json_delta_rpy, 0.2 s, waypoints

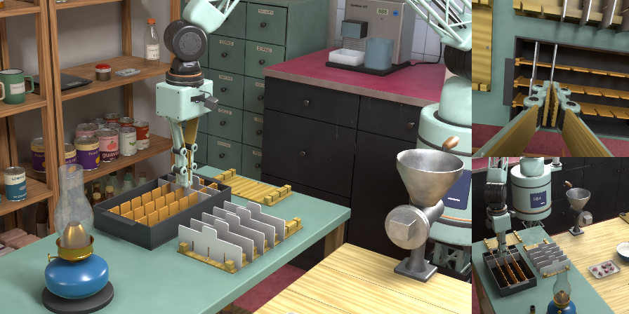R 730 -444 84, 1 0 -100, 100 2 1, 1. Camera 1943 627 747, -75 -56 -35, -61 79 3

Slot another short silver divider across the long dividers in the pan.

{"arm": {"position": {"x": -0.2, "y": 0.1, "z": -1.9}, "grip": 0.09}}
